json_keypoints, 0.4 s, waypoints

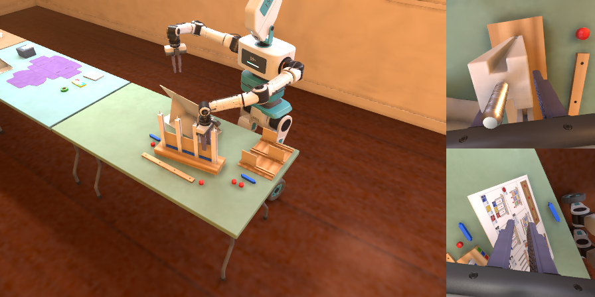R 429 -400 363, 0 0 -100, -93 37 0, 22. L 610 110 149, -1 0 -100, 92 40 -1, 42. Base. Camera 1436 1187 1334, -50 -56 -66, -75 66 1
{"right": {"points": [428.8, -400.3, 483.0, 448.6, -407.9, 363.0, 409.7, -392.5, 362.9]}, "left": {"points": [610.6, 109.7, 269.4, 638.2, 121.9, 149.2, 581.5, 97.5, 149.5]}, "base": [0.0, 0.0, 0.000]}

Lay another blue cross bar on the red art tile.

{"left": {"points": [610.4, 110.2, 410.7, 638.1, 122.5, 290.6, 581.3, 98.1, 290.9]}, "base": [-0.2, 0.0, 0.000]}
